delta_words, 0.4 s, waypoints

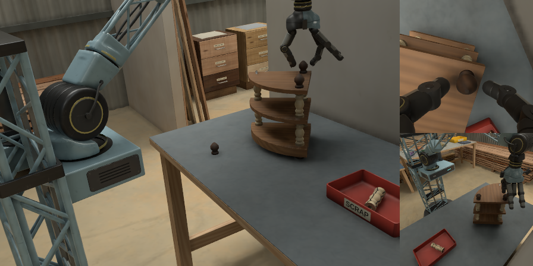R 332 381 1469, 0 100 0, 99 0 -11, 46, tips 0 -36 176, 30 124 158, 0 34 178, -30 122 160. Base. Camera 684, -4 39 92, 99 10 0

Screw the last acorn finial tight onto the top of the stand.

R left 42 up 39 near 9 ccw 12 close 3t500500500i500503498m500499500r500503497 B500500500
